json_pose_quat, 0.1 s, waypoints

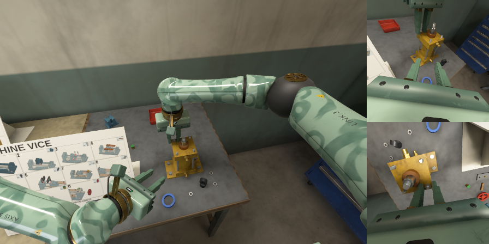R 510 -67 165, 0 1 -100, -1 100 1, 21. L 366 15 174, 62 -62 -49, -70 -71 0, 36. Base. Head -13 44. Camera 127 -18 619, 71 -16 -69, -22 -98 0
{"right": {"position": [0.510, -0.067, 0.165], "rotation": [0.002, 0.005, -1.000, -0.004], "gripper": 0.021}, "left": {"position": [0.366, 0.015, 0.174], "rotation": [0.194, 0.798, -0.327, 0.467], "gripper": 0.036}, "base": [0.000, 0.000, 0.000], "head": [-0.221, 0.760]}

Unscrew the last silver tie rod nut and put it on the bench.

{"right": {"position": [0.510, -0.067, 0.166], "rotation": [0.002, -0.242, -0.970, 0.000]}, "left": {"position": [0.365, 0.015, 0.175], "rotation": [0.195, 0.797, -0.326, 0.469]}, "base": [0.000, 0.000, -0.001], "head": [-0.226, 0.760]}
